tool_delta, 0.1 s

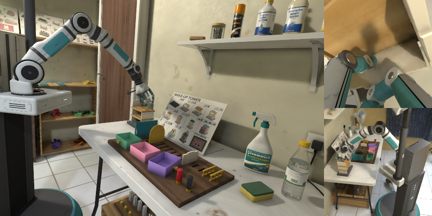R -77 246 1311, 44 89 11, 67 -40 62, 32, tips 0 -16 146, -20 7 93, 16 22 148, -17 23 148, -80 -26 146. Base. Camera 1153, 2 20 98, 100 -10 0

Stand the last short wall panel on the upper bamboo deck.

R500503496500500500499t500500500i500500501m499500499r500499499l503501500 B500500500
